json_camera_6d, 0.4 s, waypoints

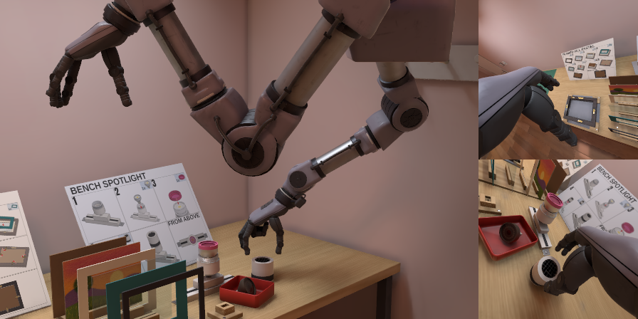R 63 241 1676, 0 98 18, -100 -1 3, 67, tips 15 6 124, 24 88 126, 5 88 125, -11 40 66, -27 38 59. L -255 -105 1099, 1 98 19, 99 2 -12, 96, tips 15 12 123, 26 -105 124, 5 -106 125, -16 -106 122, -40 -102 103. Base. Camera 632, -1 -98 -19
{"right": {"position": [0.063, 0.241, 1.676], "rotation": [-0.030, 0.183, -0.983, -1.000, -0.008, 0.029], "gripper": 0.067, "thumb": [0.015, 0.006, 0.124], "index": [0.024, 0.088, 0.126], "middle": [0.005, 0.088, 0.125], "ring": [-0.011, 0.040, 0.066], "little": [-0.027, 0.038, 0.059]}, "left": {"position": [-0.255, -0.105, 1.099], "rotation": [0.126, -0.184, 0.975, 0.992, 0.018, -0.125], "gripper": 0.096, "thumb": [0.015, 0.012, 0.123], "index": [0.026, -0.105, 0.124], "middle": [0.005, -0.106, 0.125], "ring": [-0.016, -0.106, 0.122], "little": [-0.040, -0.102, 0.103]}, "base": [0.000, 0.000, 0.000]}

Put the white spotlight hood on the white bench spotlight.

{"right": {"position": [0.064, 0.281, 1.683], "rotation": [-0.030, 0.187, -0.982, -1.000, 0.004, 0.031], "gripper": 0.067, "thumb": [0.015, 0.006, 0.124], "index": [0.025, 0.087, 0.126], "middle": [0.005, 0.088, 0.125], "ring": [-0.012, 0.040, 0.065], "little": [-0.027, 0.038, 0.059]}, "left": {"position": [-0.255, -0.105, 1.099], "rotation": [0.127, -0.184, 0.975, 0.992, 0.018, -0.125], "gripper": 0.096, "thumb": [0.015, 0.012, 0.123], "index": [0.026, -0.105, 0.124], "middle": [0.005, -0.106, 0.125], "ring": [-0.016, -0.106, 0.122], "little": [-0.040, -0.102, 0.103]}, "base": [0.000, 0.000, 0.000]}
